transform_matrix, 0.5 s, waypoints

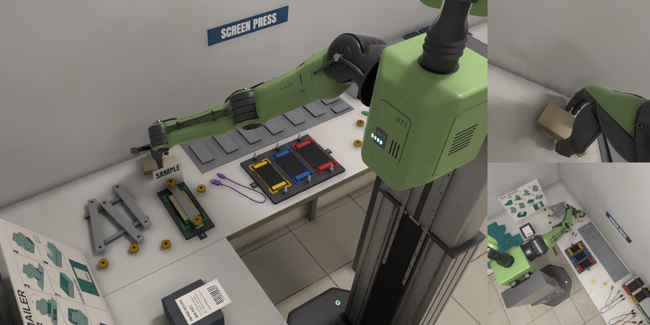R 369 -664 27, 0 0 -100, -28 -96 0, 60, tips 15 9 124, 23 84 125, 6 85 125, -10 40 66. Base. Camera 710 445 1128, -36 -61 -70, -86 52 -1
matrix: 0.961 -0.276 -0.003 0.369 -0.276 -0.961 0.000 -0.664 -0.003 0.001 -1.000 0.027; gripper: 0.060; thumb: 0.015 0.009 0.124; index: 0.023 0.084 0.125; middle: 0.006 0.085 0.125; ring: -0.010 0.040 0.066
base: 0.000 0.000 0.000

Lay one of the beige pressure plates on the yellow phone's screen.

matrix: 0.961 -0.276 -0.002 0.368 -0.276 -0.961 0.001 -0.664 -0.002 -0.001 -1.000 0.027; gripper: 0.043; thumb: 0.015 0.016 0.124; index: 0.023 0.075 0.125; middle: 0.006 0.075 0.125
